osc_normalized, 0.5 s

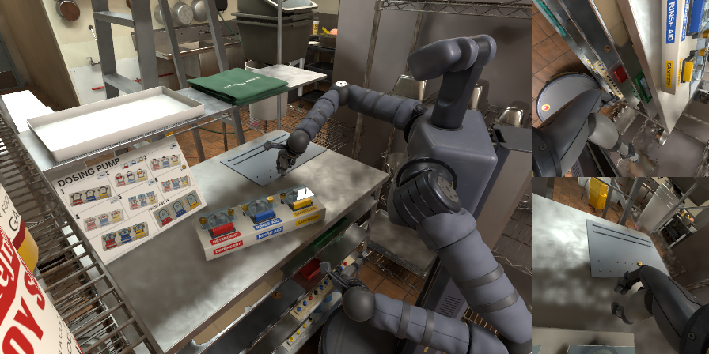R 529 -119 105, 7 5 -100, 54 -84 0, 21, tips 16 32 123, 23 66 125, 6 69 125, -10 40 65, -21 39 59. L 193 176 52, -13 -99 -5, -51 3 86, 96, tips 15 12 123, 21 -106 124, 4 -106 125, -13 -107 122, -28 -104 102. Base. Camera 169 838 771, 34 -76 -56, -92 -40 -1

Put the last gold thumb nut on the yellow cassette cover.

[0.186, -0.684, -0.145, -0.037, 0.051, 0.213, 0.37, 0.000, 0.000, 0.000, 0.000, 0.000, 0.000, 0.000, 0.000, 0.000, 0.000, 0.000, 0.000, 0.000, 0.000, 0.000, 0.000, 0.000, 0.000, 0.000, 0.000, 0.000, -1.00, 0.000, 0.000, 0.000, 0.000, 0.000, 0.000, 0.000, 0.000, 0.000, 0.000, 0.000, 0.000, 0.000, 0.000, 0.000, 0.000, 0.000, 0.000]
